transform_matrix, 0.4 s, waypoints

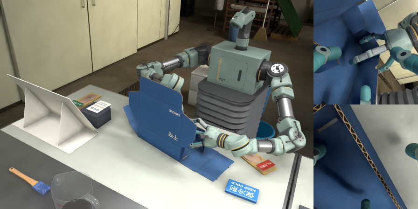R 455 -116 39, -4 1 -100, -43 90 3, 124, tips 0 -70 147, 61 35 147, -61 35 147. L 529 29 109, -10 -97 -21, -2 -20 98, 79, tips 0 48 147, 42 -23 147, -41 -24 147. Base. Camera 1427 499 803, -70 -52 -49, -61 79 4
right matrix: -0.901 -0.433 -0.042 0.455 -0.434 0.901 0.014 -0.116 0.032 0.031 -0.999 0.039; gripper: 0.124; thumb: 0.000 -0.070 0.147; index: 0.061 0.035 0.147; middle: -0.061 0.035 0.147
left matrix: 0.995 -0.017 -0.097 0.529 -0.099 -0.205 -0.974 0.029 -0.003 0.979 -0.205 0.109; gripper: 0.079; thumb: 0.000 0.048 0.147; index: 0.042 -0.023 0.147; middle: -0.041 -0.024 0.147
base: 0.000 0.000 0.000

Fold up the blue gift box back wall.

right matrix: -0.942 -0.334 -0.023 0.454 -0.334 0.934 0.125 -0.118 -0.020 0.125 -0.992 0.124; gripper: 0.093; thumb: 0.000 -0.057 0.147; index: 0.044 0.025 0.147; middle: -0.045 0.027 0.147
left matrix: 0.996 -0.021 -0.085 0.531 -0.087 -0.202 -0.976 0.030 0.004 0.979 -0.203 0.098; gripper: 0.094; thumb: 0.000 0.047 0.147; index: 0.051 -0.036 0.146; middle: -0.043 -0.035 0.146
